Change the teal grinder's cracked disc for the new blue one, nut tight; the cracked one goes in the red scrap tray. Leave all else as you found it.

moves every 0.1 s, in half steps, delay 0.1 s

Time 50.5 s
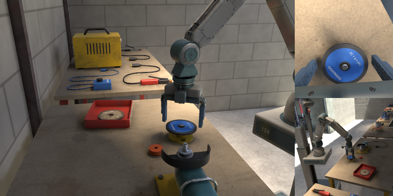C521 R527595437500600500592500462110e590479458

R500508500
hold
R500500500
R500500500500500500460
R500500500500500500460
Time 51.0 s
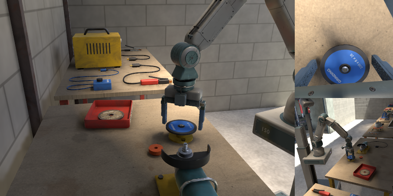C521 R526596438500600500592500462110e589479458

R500500500500500500460
R500500500500500500490
R500494500500500500490
R500482500500500500490
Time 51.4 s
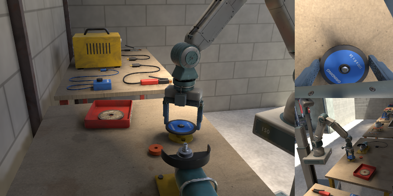C521 R526596437500600500592500462098e589479458

R500470500
R500462500
R500466500
hold
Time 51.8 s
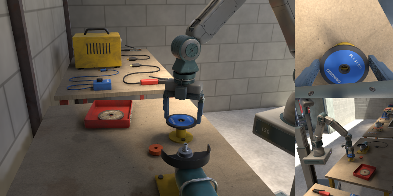C521 R526590437500600500592500462098e592477458

hold
hold
hold
R497480474500492500500
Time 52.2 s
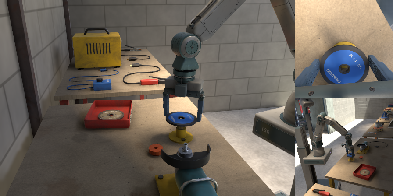C521 R527589437500600500592500462098e593477458

R493460448500484500500
R492446428500478500500
R490442418500474500500
R488446408500472500500
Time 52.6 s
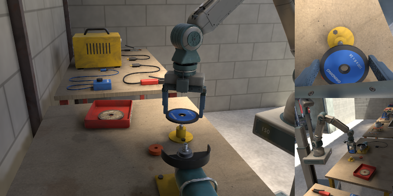C521 R525580426500600500596500474098e594476455

R488456404500472500500e480510480
R488470400498472500500
R487486398498472500500
R487496392500472500500
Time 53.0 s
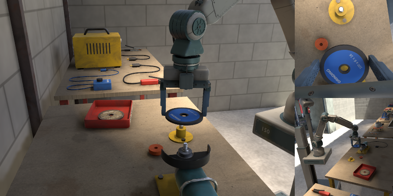C521 R522572405500600500600500495098e591478450

R487502396500474500500
R490508412498476500500
R492514434498482500500
R495510464498490502500
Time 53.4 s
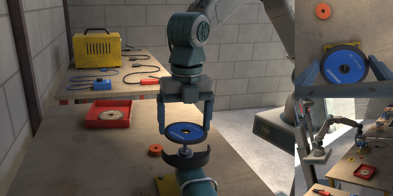C521 R519573384501600500599499514098e581485440

hold
hold
hold
R500512500
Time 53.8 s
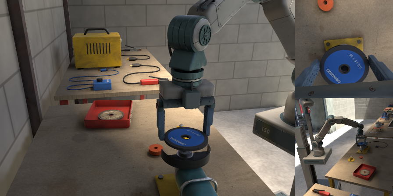C521 R519574381500600500599500517098e580487438

R500522500
R498528500
R500526500
R500522500
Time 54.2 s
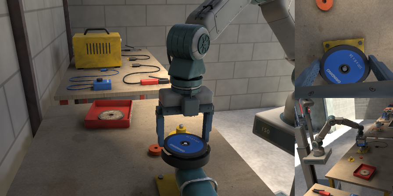C521 R519579381500600500599500516098e578488438

R500516500
R500508500
hold
hold
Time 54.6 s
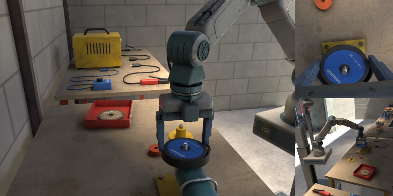C521 R519581381500600500599500517098e577489437

R500502500502500500513
hold
R500502500500500500500
hold
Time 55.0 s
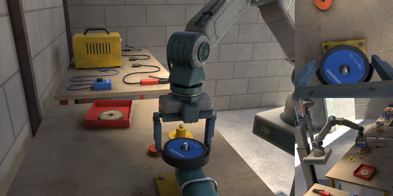C521 R519582381500600500599500517110e577489437

R500484500500498500500
R500458500500494500500
R490446520500478500500
R473456553500452500500
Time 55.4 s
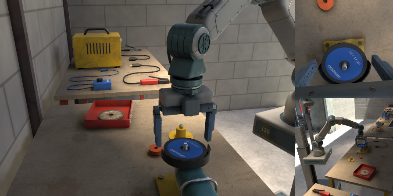C521 R519576381500600500598500521110e578488437

R458472581500434500460
R454488593498426500460
R454506593498426500460
R454526591500426500486
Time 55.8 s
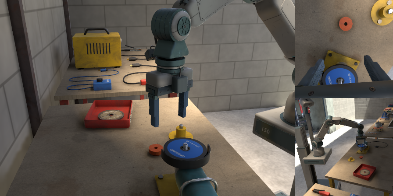C521 R510571399500600500577500564070e578487448

R464552569500426500500e469532553
R479580539500428500500e463540541
R492588516500436502500e463540527
R498574504500448502500e472532515
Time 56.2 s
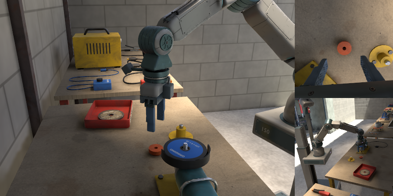C521 R504584411501600500533500595066e571494459

R500548502500464500500
R500522500500484500500
hold
hold
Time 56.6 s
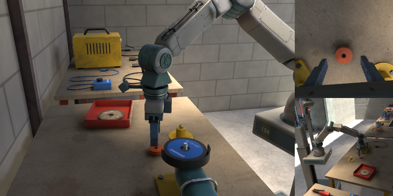C521 R504593411500600500511500599066e566499461

hold
R502520500
R502540500
R500544500
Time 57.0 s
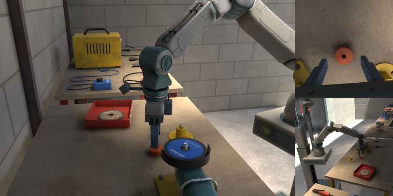C521 R504596412500600500512500599066e566500461

R498534500
R500526500
R500518500
R500508500
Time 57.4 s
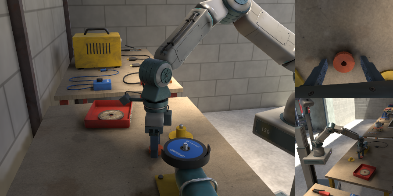C521 R504603411500600500512500599066e563503461

hold
R500500500500500500460
R500500500500500500460
R502500500500500500460
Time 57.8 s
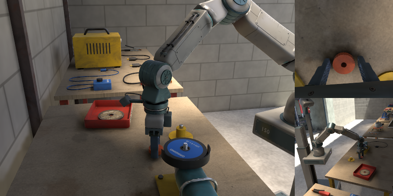C521 R504604412500600500512500599042e563503461

R502500500500500500490
R500496500500500500490
R500476500500500500490
R500456500
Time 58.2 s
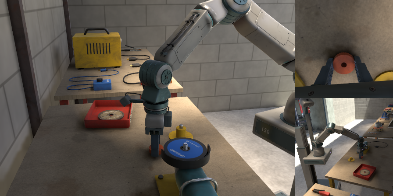C521 R504603412500600500512500599041e563503461

R500464500
hold
hold
hold
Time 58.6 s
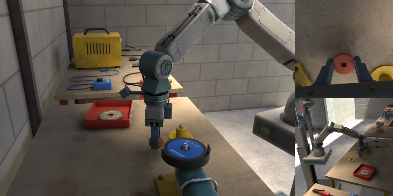C521 R504598411500600500512500599041e565501461

hold
hold
R500472500500486500500
R500440500500472500500
R502414498500460500500
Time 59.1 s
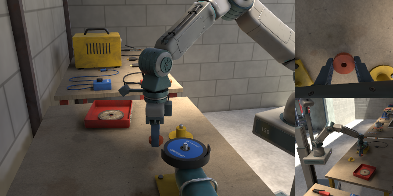C521 R504594411500600500505500600041e566500461

R506404488500454500500
R515408468500450500500
R525424445500448500500
R536454421500446500500
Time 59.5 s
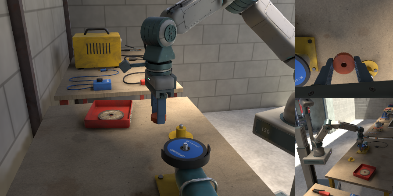C521 R506574407500600500470500595041e571495462

R542484407500448500500
R544500403500448500500
R542502407500452500500e483518462
R536506423498460500500
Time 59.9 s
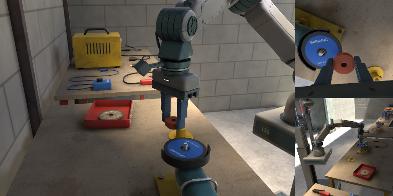C521 R515570387500600501435499576041e570495454

R525514445498468500500
R513510470500482500500
hold
hold
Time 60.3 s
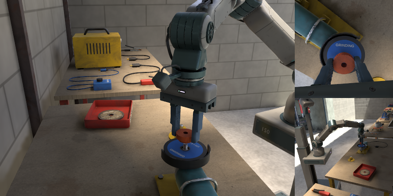C521 R519572376500600500422500563041e567498448

hold
hold
hold
R502512502
R502522502
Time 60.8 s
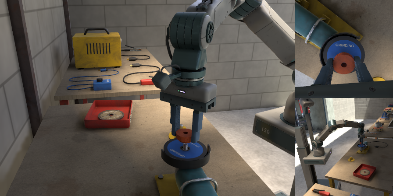C521 R519572377500600500422500563041e567498448

R502524502
R500518500
hold
R500502500
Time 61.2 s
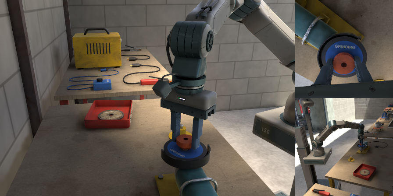C521 R519577377500600500422500563041e566499449

hold
hold
R500504500500544500500
R500504500500590500500
R500504500500610500500
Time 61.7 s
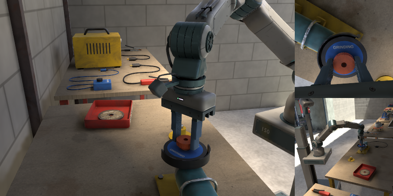C521 R519577377500600500438500578040e567498448

R500504500500612498500
R502504500500612498500
R502504500500612500500
R502504498500612500500
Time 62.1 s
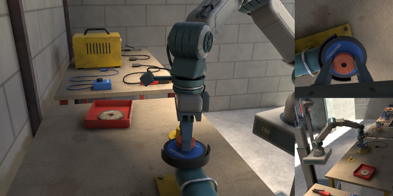C521 R519577377500600500515500599040e572494443

R502504498500612498500
R502504498500612498500
R502504498500612498500e514490480
R502504498502612498500
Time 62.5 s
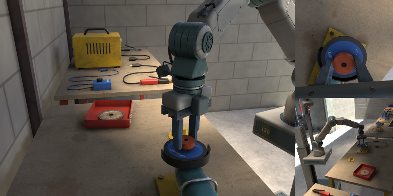C521 R519577378500600500583500556040e576490438

R500504498502612498500
R500504498500612498500
R500504496500612498500
R500504496500612498500
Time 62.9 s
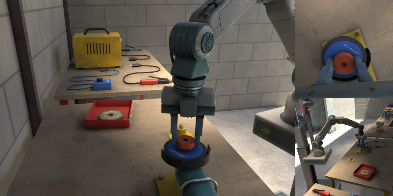C521 R520577378500600500597500476040e580488433

R500506496500612498500
R500506498500612498500
R498506498500612500500
R498506498500612500500
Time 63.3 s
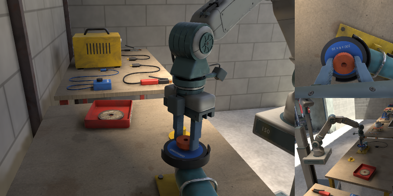C521 R520577378500600500549500413040e584487428

R498506498500614500500
R498506498500614500500e510500482
R498506500500612498500
R498506500500612498500
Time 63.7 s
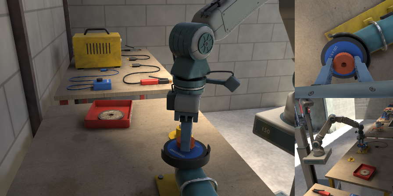C521 R520577377500600500468500405040e587486424

R500506500502612500500
R500506500502612500500
R500506502502612498500
R500506502502612498500
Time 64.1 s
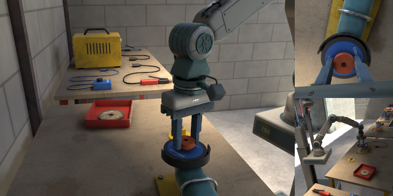C521 R520577377500600499409499459040e590486419

R500506502502612498500
R500506502502612498500
R502506502502612498500
R502506502500612498500
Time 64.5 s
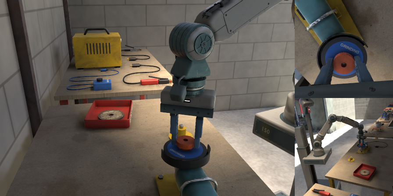C521 R519577377499600500408499539040e593486414

R502506502500606498500
R502506502500566496500
R502506502500524498500
R502506502500506498500
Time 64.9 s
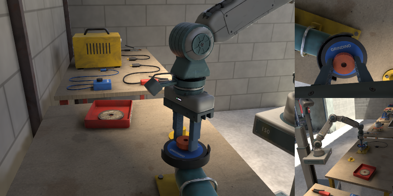C521 R519577377499600500446500584040e596487409

hold
hold
R502506502500500498515
hold
